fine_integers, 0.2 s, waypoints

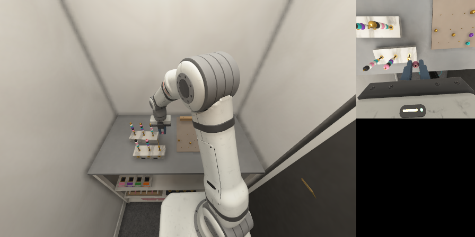R 480 230 1056, 1 0 -100, 0 -100 0, 17. Base. Camera 6 148 1617, 72 -2 -69, -3 -100 0
47964,22954,105560,31377,47,151,1695,0,0,0

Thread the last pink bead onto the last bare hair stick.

45645,25523,106141,31405,57,93,1535,-15,1,1
